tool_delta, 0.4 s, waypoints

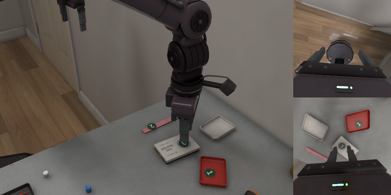R 92 517 556, 5 100 -2, -28 0 -96, 31. L -272 477 1102, 0 100 0, 69 0 -72, 110. Camera 575, 0 60 80, 100 0 0

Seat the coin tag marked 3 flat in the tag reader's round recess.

R502500458500500500532 L500500500
